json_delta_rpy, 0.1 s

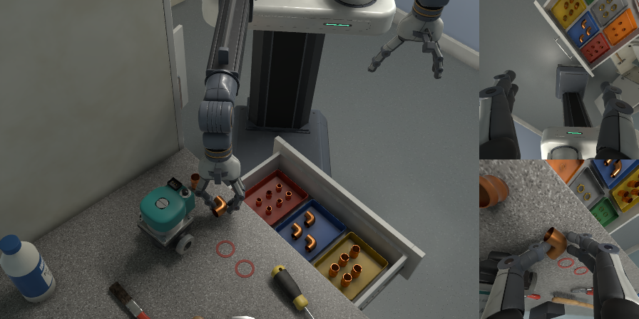R 795 -184 330, 22 6 -97, -1 100 6, 23, tips 0 -21 145, 12 19 147, -12 19 146. L 532 224 550, 0 0 -100, 0 -100 0, 126, tips 0 75 145, 12 -74 147, -12 -74 147. Camera 1443 -130 1299, -63 -2 -78, -6 100 2

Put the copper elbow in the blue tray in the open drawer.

{"right": {"position": {"x": -2.4, "y": 1.3, "z": 7.0}, "grip": 0.07}}
